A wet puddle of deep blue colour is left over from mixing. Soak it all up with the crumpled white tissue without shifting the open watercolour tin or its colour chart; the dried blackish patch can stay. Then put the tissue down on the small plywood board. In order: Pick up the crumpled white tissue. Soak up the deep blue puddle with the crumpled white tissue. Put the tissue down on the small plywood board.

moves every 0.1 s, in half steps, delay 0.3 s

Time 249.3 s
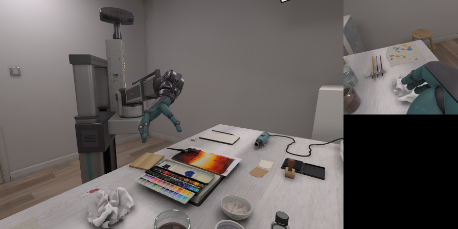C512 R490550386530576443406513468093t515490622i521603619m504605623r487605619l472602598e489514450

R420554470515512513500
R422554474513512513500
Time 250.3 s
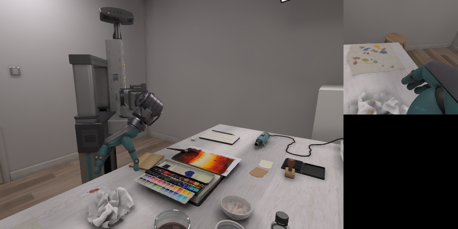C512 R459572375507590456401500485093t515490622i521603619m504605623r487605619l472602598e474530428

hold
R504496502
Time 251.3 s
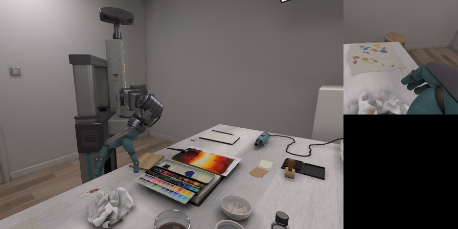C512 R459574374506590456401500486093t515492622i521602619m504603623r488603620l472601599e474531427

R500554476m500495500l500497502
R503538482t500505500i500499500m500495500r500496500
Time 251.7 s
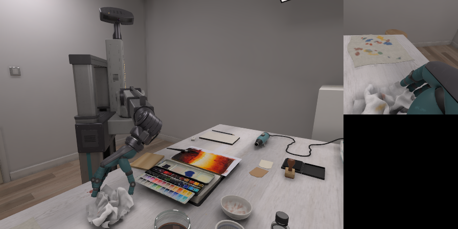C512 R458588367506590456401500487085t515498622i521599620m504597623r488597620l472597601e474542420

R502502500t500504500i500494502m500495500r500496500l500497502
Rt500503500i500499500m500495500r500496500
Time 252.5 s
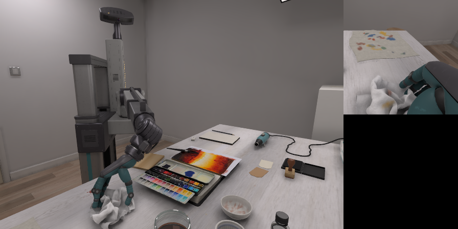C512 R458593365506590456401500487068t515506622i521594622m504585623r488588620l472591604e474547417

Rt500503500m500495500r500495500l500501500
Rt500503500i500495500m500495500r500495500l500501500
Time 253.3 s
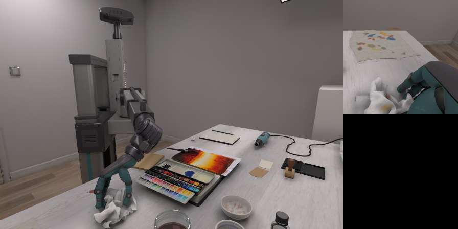C512 R458593365506590456401500487051t515513622i521584623m504573623r488577620l472584606e474547417

Ri500495500m500495500r500494500l500499500
Rt500503500i500495500m500495500r500494500l500497501
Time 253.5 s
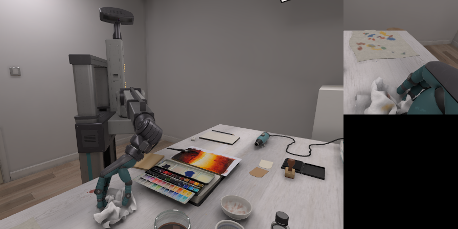C512 R458593365506590456401500487045t515515622i521580623m504570623r488574620l472582606e474547417

Rt500505500i500495500m500495500r500494500l500493501
Rt500505500i500495500m500495500r500494500l500490501
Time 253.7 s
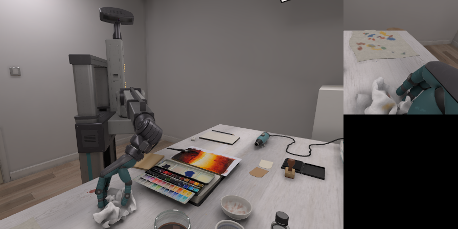C512 R458593365506590456401500487040t515517622i521578623m504567623r488571620l472580606e474547417

Rt499505500i500495500m500495500r500494500l500490501
Rt499505500i500495500m500495500r500494500l500492500
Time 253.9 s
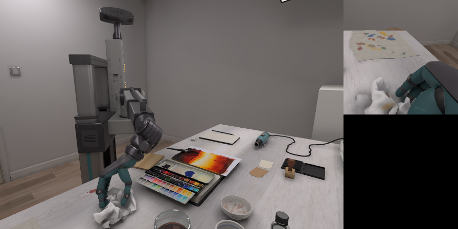C512 R458593365506590456401500487036t516519622i521575623m504564623r488567620l472579607e474547417

Rt500506500i500495500m500495500r500494500l501494500
Rt500506500i500495500m500495500r500494500l501499500
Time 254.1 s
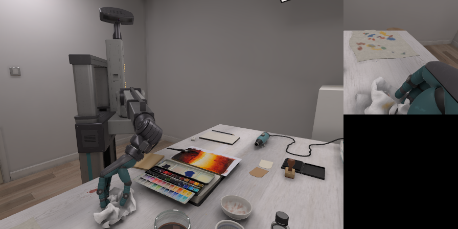C512 R458593365506590456401500487029t516522622i521572623m504561623r488563620l472572608e474547417

Rt500506500i500495500m500495500r500494500l500498500
Rt500506500i500495500m500495500r500494500l500495500
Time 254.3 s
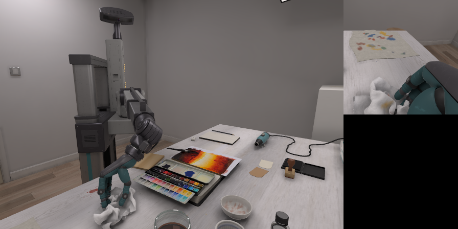C512 R458593365506590456401500487024t515524622i521569623m504558623r488560620l472567608e474547417

Rt500506500i500495499m500495500r500494500l500493500
Rt500506500i500495499m500495500r500494500l500494500
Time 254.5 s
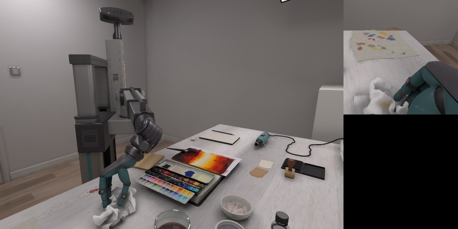C512 R458593365506590456401500487017t515528622i521566623m504555623r488556620l473566608e474547417

Rt500506500m500496500l500494499
Rt500506500i500499500l500494499
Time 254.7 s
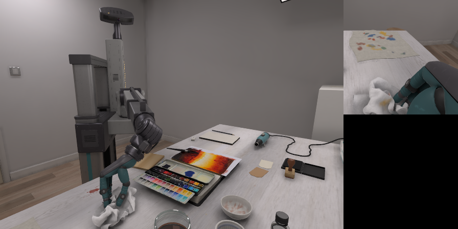C512 R458593365506590456401500487011t515531622i521563623m504552623r488552620l472563608e474547417

Rt500506499l500495499
Rt500507499l500499500
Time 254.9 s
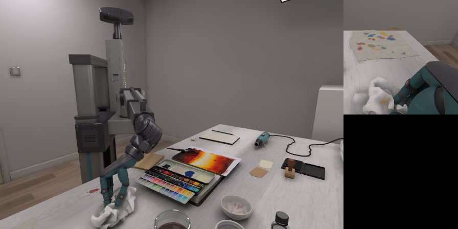C512 R458593365506590456401500487004t515535622i521560622m504549623r488549620l472559608e474547417

Rt500507499i500497499
Ri500496499l500500501
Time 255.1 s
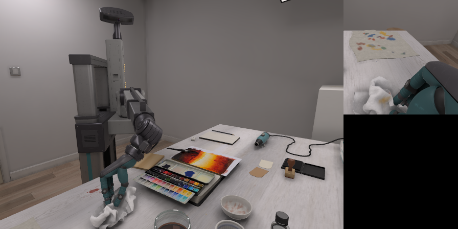C512 R458593365506590456401500487001t515537623i521559622m504549624r488548620l472555607e474547417

Rt499507499l500499500
Rt499507499i500502500l500497499
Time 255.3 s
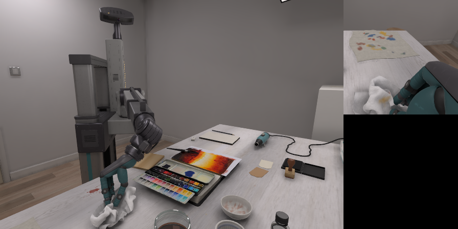C512 R458593365506590456401500487000t516539623i521559622m504549624r488547620l472555607e474547417

Rt499502499l500495499
hold
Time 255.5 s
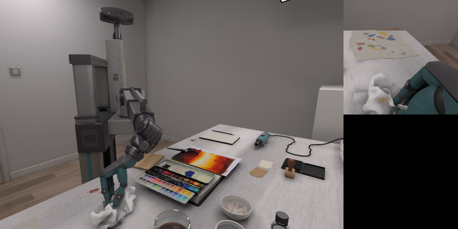C512 R458593365506590456401500487000t516541623i521557622m504550624r488547620l472555607e474547417

Ri500502501
hold
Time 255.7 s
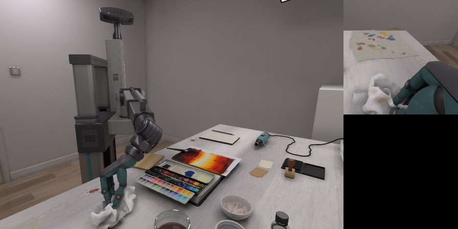C512 R458593365506590456401500487000t516542623i521558622m504551625r488547620l472553607e474547417

hold
Ri500498500
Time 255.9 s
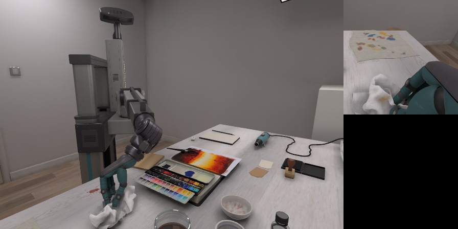C512 R458593365506590456401500487000t516541623i521559622m504550624r488547620l472550606e474547417

Ri500496499
R504492502i500495499
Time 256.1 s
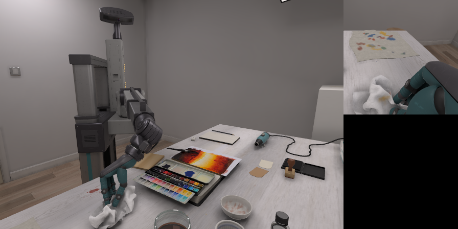C512 R458593365506590456401500487000t516541623i521561622m504550624r488547620l472550606e474547417

R508466507
R515438513500496502500
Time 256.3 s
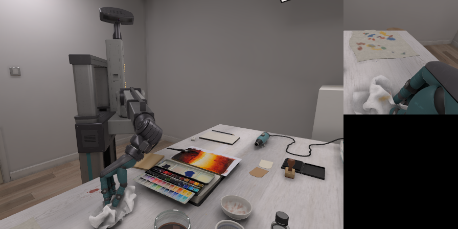C512 R458593365506590456401500487000t516541623i521560622m504550624r488547620l472550606e474547417

R526416522504486502500i500496499
R540408531506474504500i500496499
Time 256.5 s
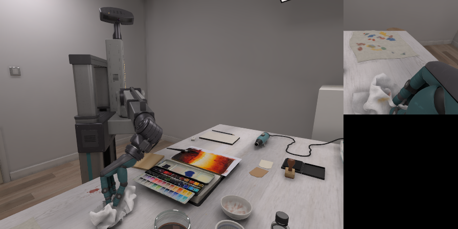C512 R458592365506590456401500487000t516541623i521557622m504550624r488547620l472550606e474547417

R555414544508468505500i500495499
R570430554508466505500i500495499
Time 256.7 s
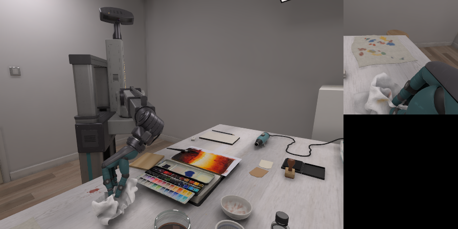C512 R460584366506590457401500485000t516541623i521556621m504550624r488547620l472550606e475542419

R582452561508466507500
R587474567508466507500i500495499
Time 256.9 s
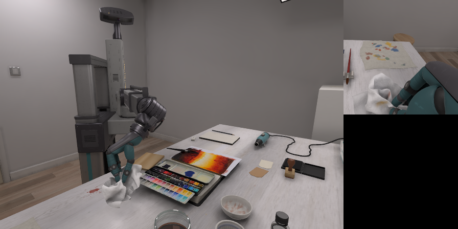C512 R465574370509591460403499474000t516540623i521555621m504550624r488547620l472550606e477533423

R589490569510466505500t500506497i500498499m500496498
R589500569510466505500t500512495i499495498m500495497
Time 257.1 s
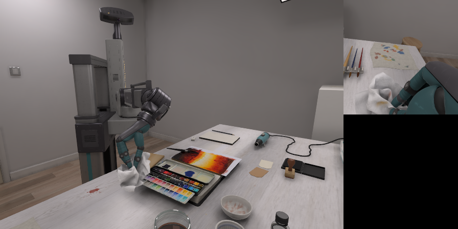C512 R473568376512592464407498462000t516540623i521553621m504550624r488547620l472550606e480526429

R589504569510466505500t501518492i499492497m501493496
R591506569510466505500t501519492
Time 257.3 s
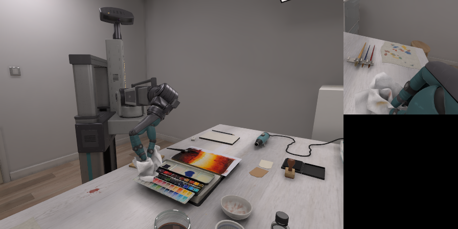C512 R482566384514594469413497451000t516539623i522553620m504550624r488547620l472550606e485523437

R591506567508466503500
R587506565508468503500m500493497
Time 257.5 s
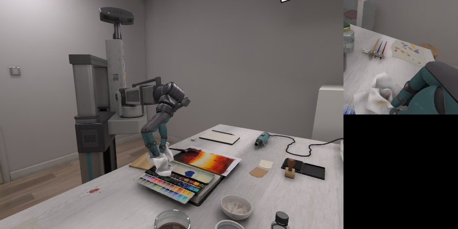C512 R491566391516595474420497441000t516540623i521553621m504549624r488547620l472550606e490523444

R570504554508472503500
R551504538506480502500
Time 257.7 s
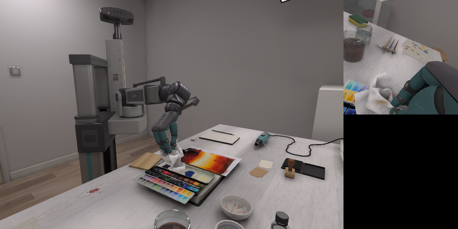C512 R501567399517596479428498431000t516541623i522553621m505550624r488547620l472550606e495523450

R529502520504490500500
hold
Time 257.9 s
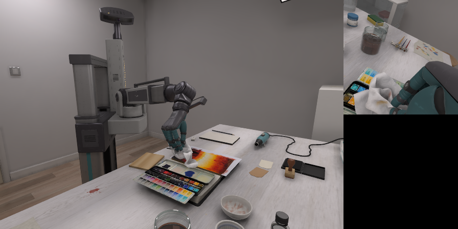C512 R509567406518597483436499423000t516541623i522553621m504550624r488547620l472550606e500523456

hold
hold
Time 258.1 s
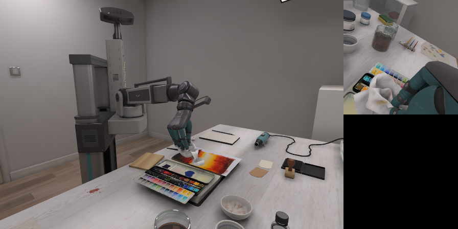C512 R514568409518597486441499419000t516541622i522553621m504549624r488547620l472550606e503522460

hold
hold
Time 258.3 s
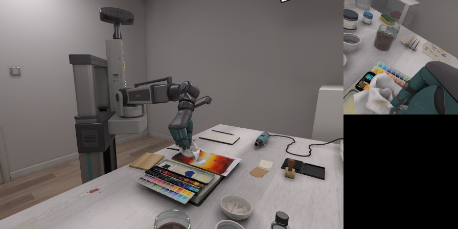C512 R514568409518597487442500419000t516541622i522553621m504549624r488547620l472550606e503522460

R502502500
hold
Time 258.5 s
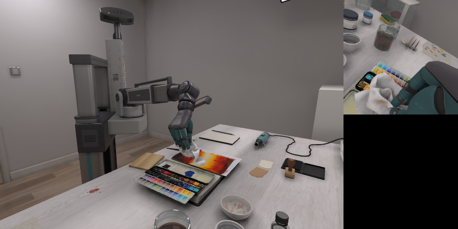C512 R514568409518597487441500419000t516541622i522553621m504549624r488547620l472550606e503522460

hold
R502504502
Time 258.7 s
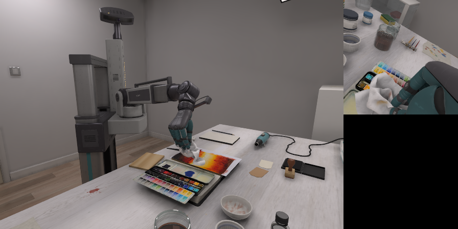C512 R514568409518597487441500419000t516541622i522553621m504549624r488547620l472550606e503522460

R504528504
R504558504
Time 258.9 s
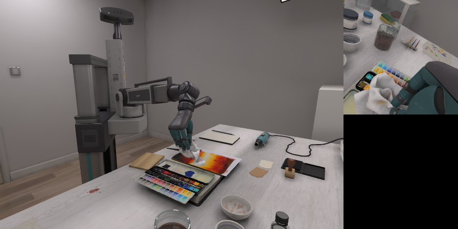C512 R514568409518597487441500419000t516541622i522553621m504549624r488547620l472550606e503523460

R504584504
R502594502
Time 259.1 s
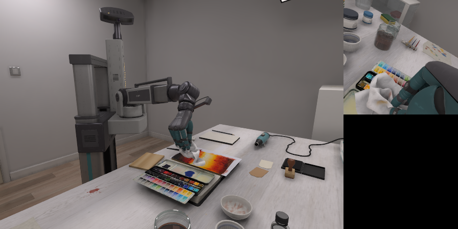C512 R514569409518597487441500419000t516541622i522553621m504549624r488547620l472550606e503523460

R502564502
hold
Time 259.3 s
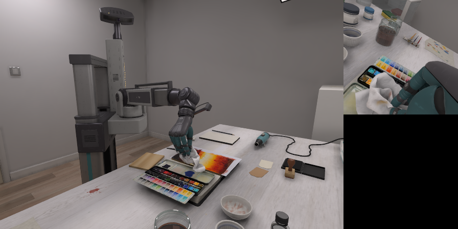C512 R515577410518597487441500419000t516541622i522553621m504549624r488547620l472550606e503528460

R502500502
hold
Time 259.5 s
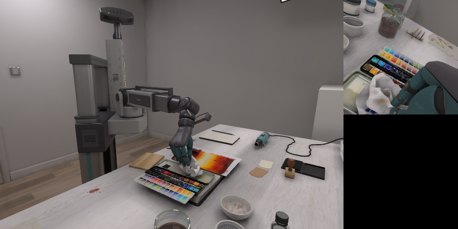C512 R515586410518597487441500419000t516541622i522553621m504549624r488547620l472550606e503536461

R502500500
hold
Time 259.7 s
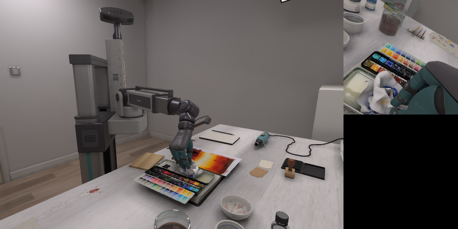C512 R515587410518597487441500419000t516541622i522553621m504549624r488547620l472550606e503539461

hold
hold
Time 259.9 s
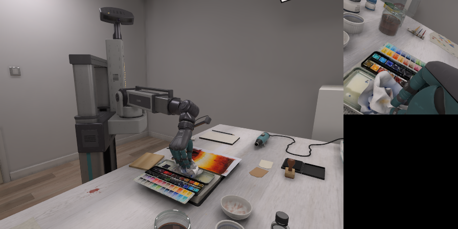C512 R515587410518597487441500419000t516541622i522553621m504549624r488547620l472550606e503539461

hold
hold
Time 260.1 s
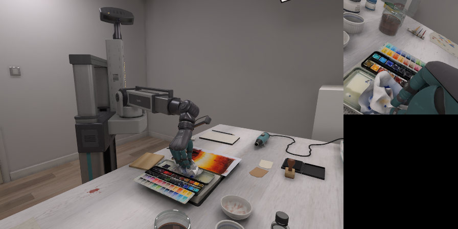C512 R515588410518597487441500419000t516541622i522553621m504549624r488547620l472550606e503539461

hold
hold
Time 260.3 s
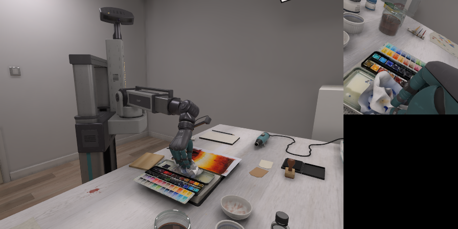C512 R515588410518597487441500419000t516541622i522553621m504549624r488547620l472550606e503539461

hold
hold
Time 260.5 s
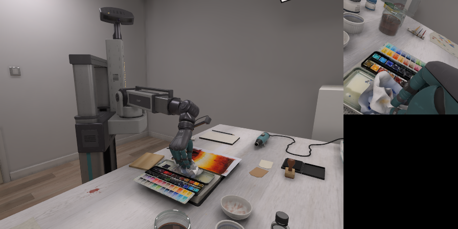C512 R515588410518597487441500419000t516541622i522553621m504549624r488547620l472550606e503539461

hold
hold
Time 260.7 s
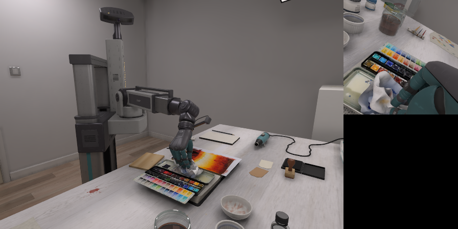C512 R515587410518597487441500419000t516541622i522553621m504549624r488547620l472550606e503539461

hold
hold
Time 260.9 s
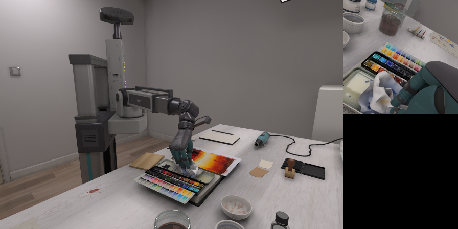C512 R515587410518597487441500419000t516541622i522553621m504549624r488547620l472550606e503539461

hold
hold
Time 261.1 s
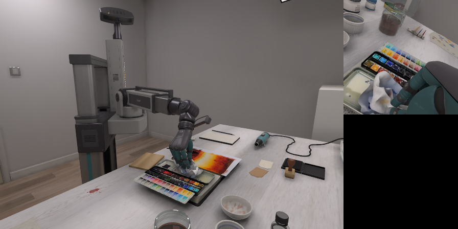C512 R515587410518597487441500419000t516541622i522553621m504549624r488547620l472550606e503539461

hold
hold
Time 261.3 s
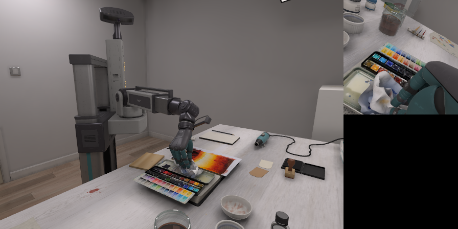C512 R515587410518597487441500419000t516541622i522553621m504549624r488547620l472550606e503539461

hold
hold
